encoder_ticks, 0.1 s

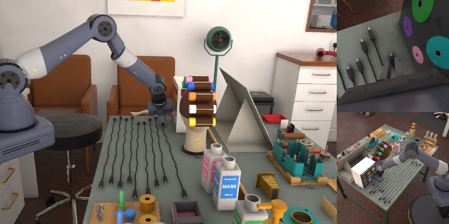R joints 23 69 61 28 35 -84, 671 -195 18, 39 13 -91, 61 -78 16, 13. Torso joints 524. Base. Camera -439 -1042 545, 76 56 -32, 60 -80 4
2311,2829,2742,2371,2443,1089,13,524,0,0,2048

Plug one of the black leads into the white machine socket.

2311,2829,2742,2371,2443,1089,0,524,0,0,2048
